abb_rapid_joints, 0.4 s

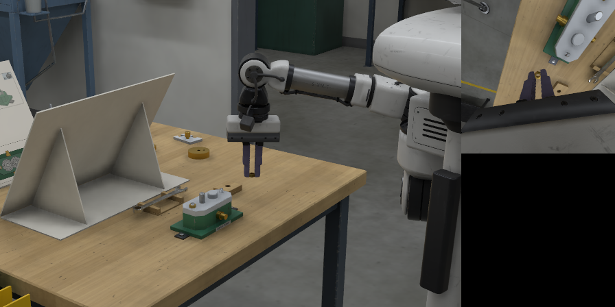R joints 58 95 -79 102 -83 99 -96, 736 -59 97, 1 1 -100, 63 77 1, 12. Torso joints 598. Base. Camera -402 1027 683, 70 -63 -33, -67 -74 0
MoveAbsJ [57.9,94.9,-79.0,101.6,-82.8,99.1,-95.9], vmax, fine, tool0;
g_MoveTo 11.8;
Set_torso [597.5];
Set_base [0.0,0.0,0.0];

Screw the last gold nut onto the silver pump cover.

MoveAbsJ [48.8,97.7,-81.6,96.4,-81.4,96.9,-124.1], vmax, fine, tool0;
g_MoveTo 0.0;
Set_torso [595.9];
Set_base [0.1,-0.1,0.0];
